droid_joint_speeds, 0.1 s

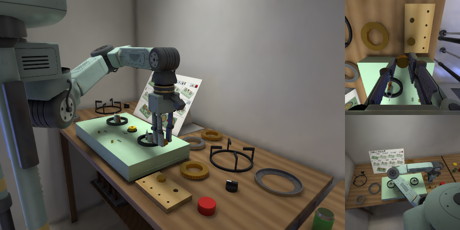R joints -31 106 72 133 66 91 -3, 475 -210 145, 0 -1 -100, -98 21 0, 28. Torso joints 618. Base. Camera -51 -640 445, 76 57 -31, 61 -79 3

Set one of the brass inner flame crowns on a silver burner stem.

[-0.64, -0.19, -0.14, 0.03, 0.03, 0.22, 0.59, 1.00, 0.000, 0.000, 0.000, 0.00]
